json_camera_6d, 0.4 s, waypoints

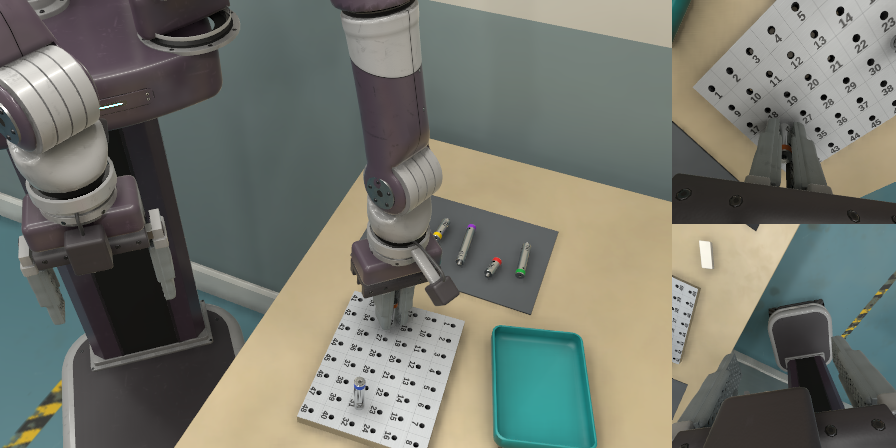R -217 67 672, 1 72 70, -96 21 -20, 94. L 70 112 871, 1 72 70, -95 23 -23, 12. Camera 722, -1 -72 -70
{"right": {"position": [-0.217, 0.067, 0.672], "rotation": [0.290, 0.665, -0.688, -0.957, 0.207, -0.203], "gripper": 0.094}, "left": {"position": [0.070, 0.112, 0.871], "rotation": [0.321, 0.657, -0.682, -0.947, 0.227, -0.227], "gripper": 0.012}}

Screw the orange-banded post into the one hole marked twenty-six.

{"right": {"position": [-0.217, 0.067, 0.672], "rotation": [0.290, 0.664, -0.689, -0.957, 0.208, -0.202], "gripper": 0.094}, "left": {"position": [0.070, 0.112, 0.871], "rotation": [0.208, 0.681, -0.702, -0.978, 0.148, -0.146], "gripper": 0.000}}
